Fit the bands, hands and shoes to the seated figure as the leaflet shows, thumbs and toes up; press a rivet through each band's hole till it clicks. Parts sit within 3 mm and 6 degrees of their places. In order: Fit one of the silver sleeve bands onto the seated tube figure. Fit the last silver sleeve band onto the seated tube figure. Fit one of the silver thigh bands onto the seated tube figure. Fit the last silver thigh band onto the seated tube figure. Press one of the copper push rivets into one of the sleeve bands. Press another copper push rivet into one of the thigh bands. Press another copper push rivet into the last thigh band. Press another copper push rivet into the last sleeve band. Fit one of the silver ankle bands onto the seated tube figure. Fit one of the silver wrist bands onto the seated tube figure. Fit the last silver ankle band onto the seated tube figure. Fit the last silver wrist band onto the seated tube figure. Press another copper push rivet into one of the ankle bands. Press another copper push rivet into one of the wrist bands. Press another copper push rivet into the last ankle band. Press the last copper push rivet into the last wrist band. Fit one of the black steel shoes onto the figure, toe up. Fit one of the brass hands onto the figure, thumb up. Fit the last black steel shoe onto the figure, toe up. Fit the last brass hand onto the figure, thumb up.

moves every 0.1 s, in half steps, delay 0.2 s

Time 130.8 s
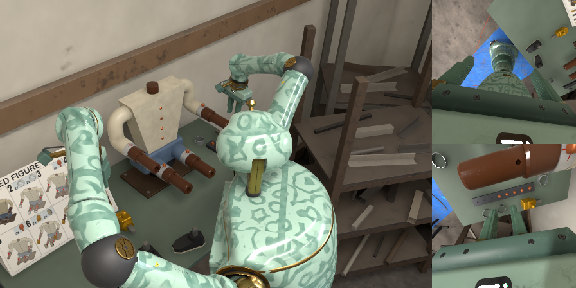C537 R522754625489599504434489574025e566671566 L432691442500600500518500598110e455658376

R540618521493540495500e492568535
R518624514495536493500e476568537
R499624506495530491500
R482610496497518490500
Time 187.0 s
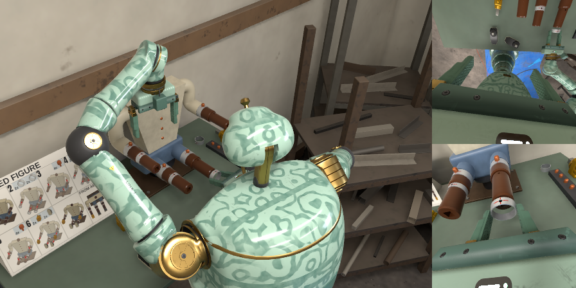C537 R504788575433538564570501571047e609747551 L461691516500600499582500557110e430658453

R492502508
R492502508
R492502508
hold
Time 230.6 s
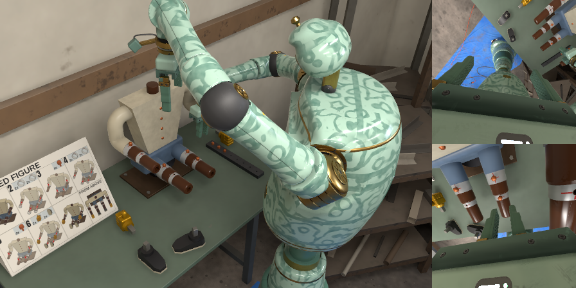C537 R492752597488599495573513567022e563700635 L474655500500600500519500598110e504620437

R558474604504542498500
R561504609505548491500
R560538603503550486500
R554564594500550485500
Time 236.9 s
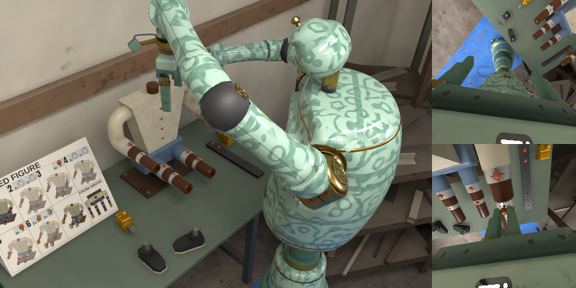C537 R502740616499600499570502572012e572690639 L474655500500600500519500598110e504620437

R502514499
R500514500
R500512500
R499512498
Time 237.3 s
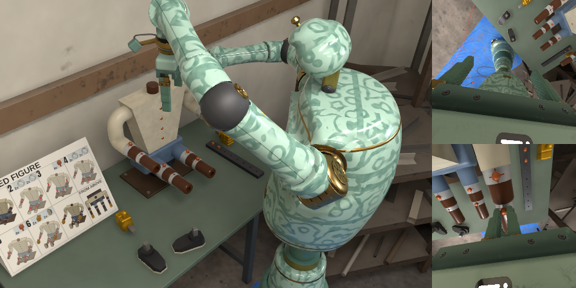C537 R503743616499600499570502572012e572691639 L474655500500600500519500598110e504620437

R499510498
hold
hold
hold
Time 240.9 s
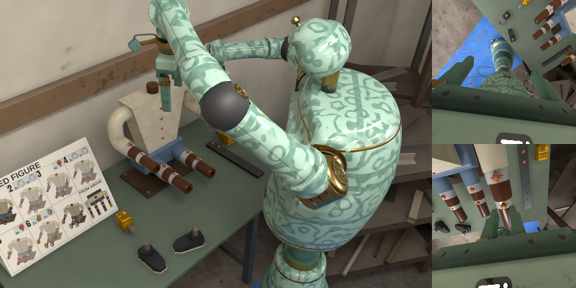C537 R502737618499600498572502570022e573689639 L474655500500600500519500598110e504620437

R525554585499554498500
R530576576497558499500
R525596561497556499500
R518608549497552499500
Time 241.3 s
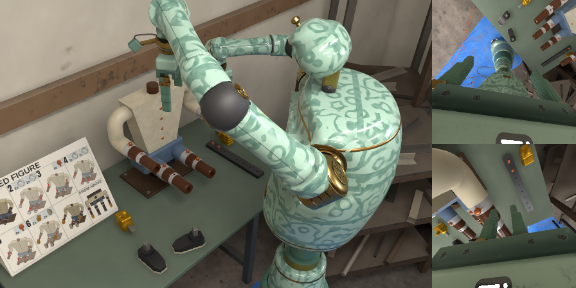C537 R505743634499600498590502543025e578686640 L475655500500600500519500598110e504620437

R511616537499546498500
R506622526500540500500
R502624514502536499500
R500624506504534500500
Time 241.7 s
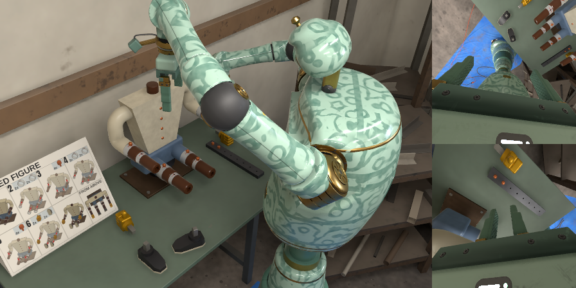C537 R509765645499600496600501505025e579691639 L475655500500600500519500598110e504620437

R498616501504528500500
R497606499504522500500
R499582498504512500500
R501558497
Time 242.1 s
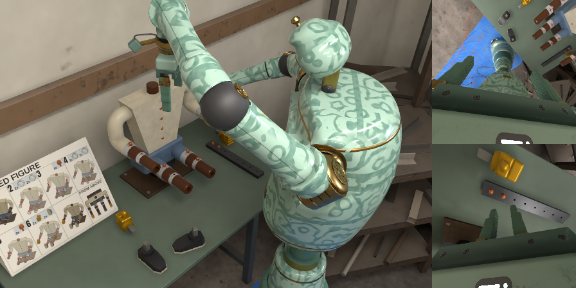C537 R509791648500600497598500480025e573704635 L474655500500600500519500598110e504620437

R499530498
R499512498501500502500
hold
hold
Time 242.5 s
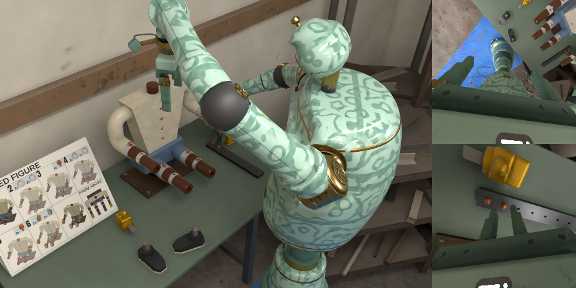C537 R509803648500600498597500474025e570712630 L474655500500600500519500598110e504620437

hold
hold
R500516496
R499528492
R500532494
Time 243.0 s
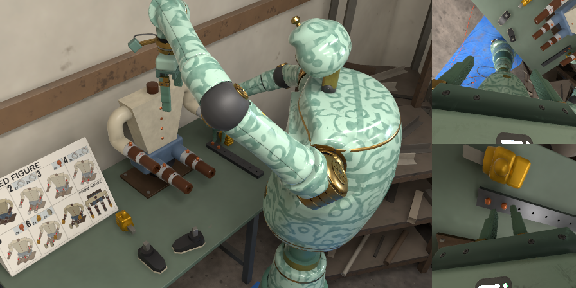C537 R509804648499600499597501474025e570712631 L474655500500600500519500598110e504620437

R499528498
R499522498
R500514500
R500508500
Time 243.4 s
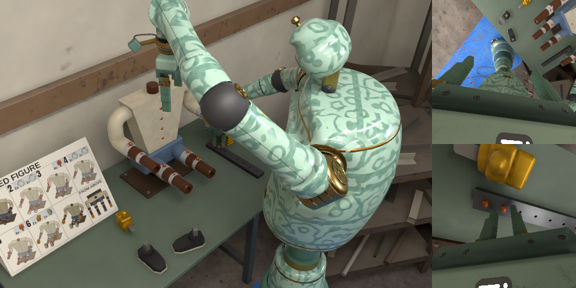C537 R509809646499600498597500474025e568716628 L474655500500600500519500598110e504620437

hold
hold
R500502500500500500485
hold
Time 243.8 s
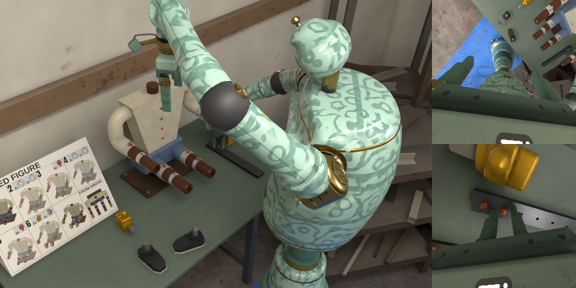C537 R509811646499600498597501474025e567717627 L474655500500600500519500598110e504620437

hold
hold
R500502500500500500497
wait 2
R502480499
R502456499
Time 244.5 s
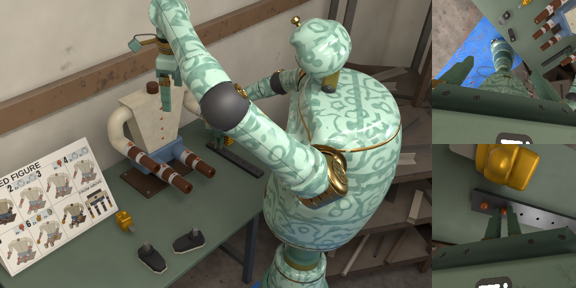C537 R509811646499600498597500474012e567717627 L474655500500600500519500598110e504620437

R506430498499498498500
R508410494497494497500
R510392492494488496500
R510384487492484497500
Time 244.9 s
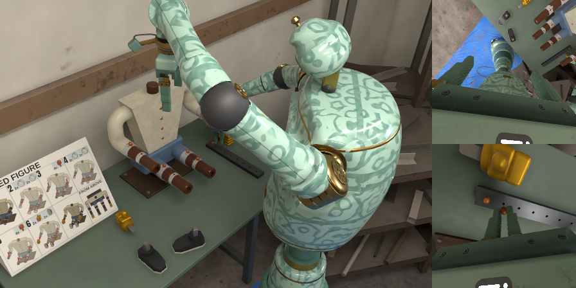C537 R509802646499600499597500475012e570711631 L474655500500600500519500598110e504620437

R509380481491482499500
R508380473490478502500
R503382466493474505500
R494384459494472507500
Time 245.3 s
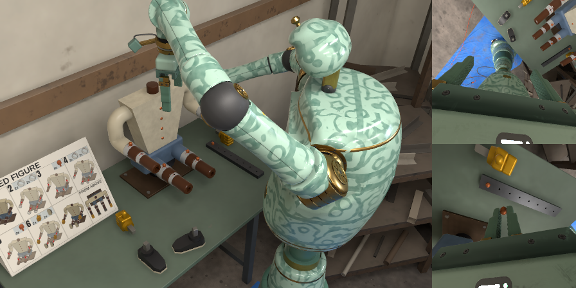C537 R511777644501600495599499485012e578696638 L474655500500600500519500598110e504620437

R484390450495472509500
R471396445495470513500
R458406435496468517500
R448420426499466518500
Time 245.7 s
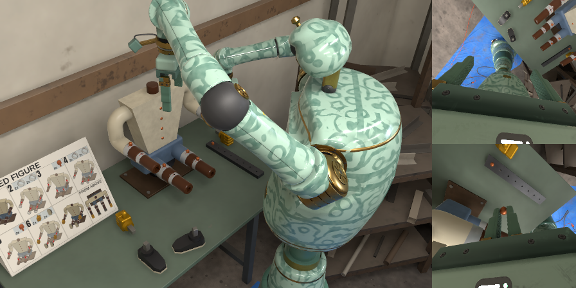C537 R510752635496600491600504505012e583684640 L475655500500600500519500598110e504620437

R442450413498464516500
R438480402499462513500
R440510397499464507500e423552482
R442530396501466502500
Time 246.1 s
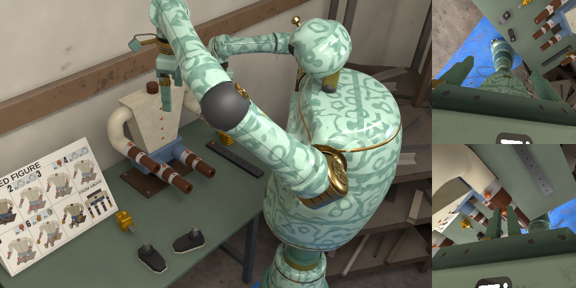C537 R500735620487598488594516529012e578686640 L475655500500600500519500598110e504620437

R447544399504468500500
R450552400508470499500
R448560407511474495500
R447566414513478495500
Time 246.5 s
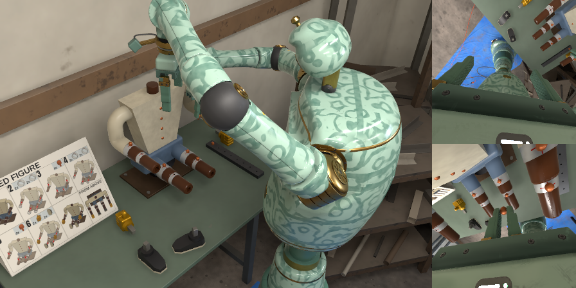C537 R487740598488598486583518553012e560698634 L474655500500600500519500598110e504620437

R444574423514484492500
R446582432512488493500
R453586444510492494500
R462586455507494495500
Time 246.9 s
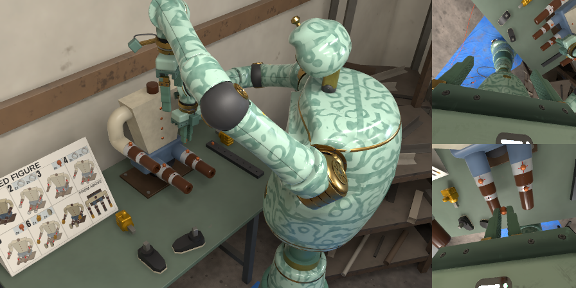C537 R476754579495600493573508567012e541709620 L474655500500600500519500598110e504620437

R474570474503498497500
R487554490502500499500
R497530499
R501512502
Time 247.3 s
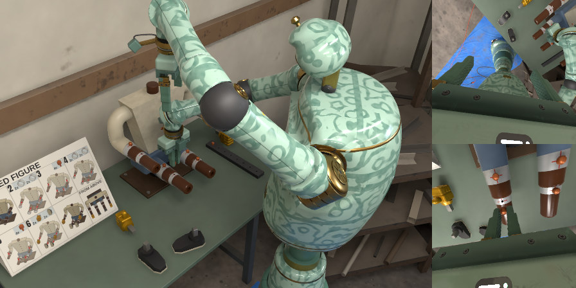C537 R467770569500600498570501571012e531716606 L474655500500600500519500598110e504620437

hold
hold
R502504499500500500494
R502508499500500500494
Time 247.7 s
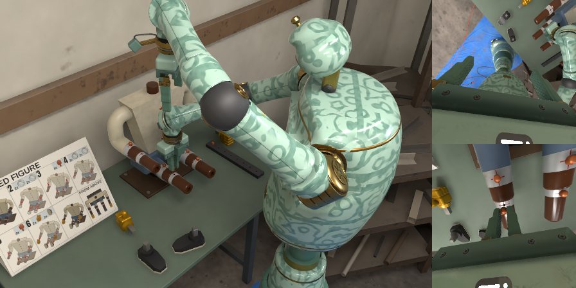C537 R467774569500600499570501571012e531718604 L474655500500600500519500598110e504620437

R504510498500500500494
R504512498
R504512498
R502512499
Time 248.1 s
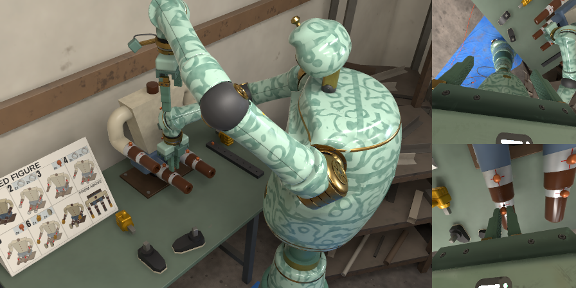C537 R467775569500600499570501571012e531718604 L474655500500600500519500598110e504620437

R500514500
R500514500
R500512500
R500512500
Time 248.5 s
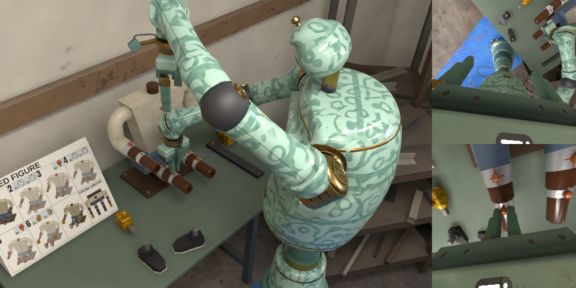C537 R467777569500600499570501571012e532719603 L474655500500600500519500598110e504620437

R502512499
R502514499
R500512500
R500508500
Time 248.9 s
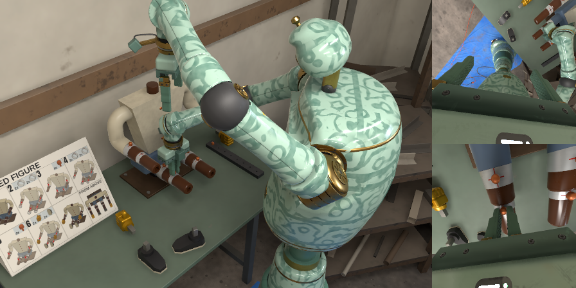C537 R467780569500600499570501571012e532720603 L474655500500600500519500598110e504620437

R500502500
hold
hold
hold
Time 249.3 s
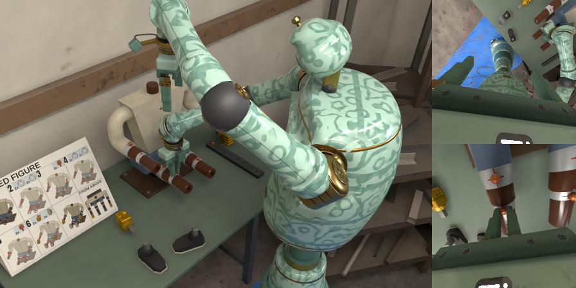C537 R467780569500600499570501571012e532720603 L475655500500600500519500598110e504620437

hold
R502504499
R502506499
R500510500
R500516500
R500520500
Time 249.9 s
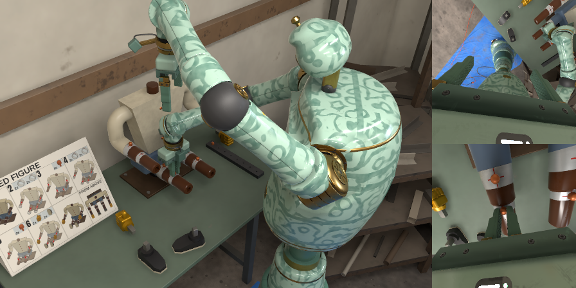C537 R467780569500600499570501571012e532720603 L474655500500600500519500598110e504620437

R500522500
hold
hold
hold
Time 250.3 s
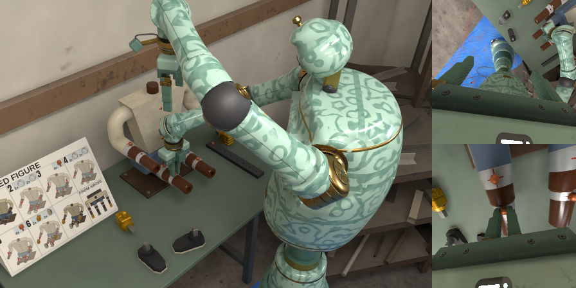C537 R467781569499600499571501571012e532721602 L475655500500600500519500598110e504620437

R502506499
R500498500
R499496498
R499494498
